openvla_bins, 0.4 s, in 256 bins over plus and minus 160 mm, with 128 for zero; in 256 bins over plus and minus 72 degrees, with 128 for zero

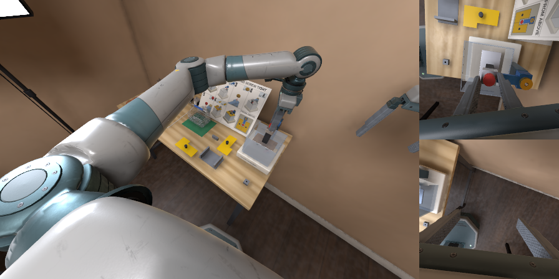R 576 0 455, 0 63 78, 88 37 -30, 128. L 278 -64 613, 0 63 78, 38 -72 58, 38. Base. Head 28 51. Camera 671, 0 -63 -78

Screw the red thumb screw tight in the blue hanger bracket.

128 128 128 128 128 128 255 128 128 128 128 128 128 0 128 128 128 128 128
